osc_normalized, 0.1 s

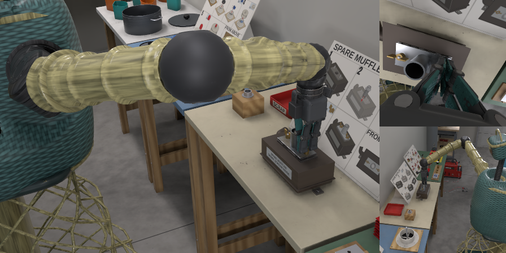R 668 -422 114, 0 0 -100, 0 -100 0, 3. Base. Camera 44 -1319 812, 28 82 -50, 93 -36 -7

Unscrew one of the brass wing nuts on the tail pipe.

[0.000, 0.000, 0.000, 0.000, 0.000, 0.000, 0.99, 0.000, 0.000, 0.000]
